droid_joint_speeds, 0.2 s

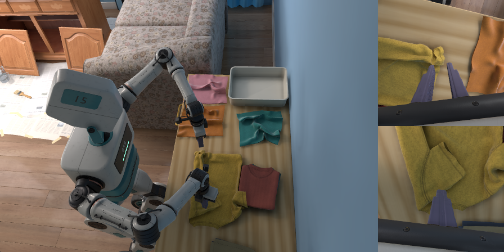R joints 104 23 -114 93 -78 72 -10, 478 -97 67, 1 -1 -100, 96 -26 1, 0. L joints 116 47 -120 113 -76 75 -100, 420 216 107, -1 0 -100, -36 93 0, 28. Torso joints 306. Base. Camera 656 -701 1493, -18 58 -79, 98 14 -11

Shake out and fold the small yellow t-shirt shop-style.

[0.15, 0.19, -0.09, 0.54, -0.04, -0.11, 0.12, 0.97, -0.16, 0.05, -0.03, 0.07, -0.18, -0.10, -0.61, 0.78, -0.001, 0.000, 0.000, 0.00]
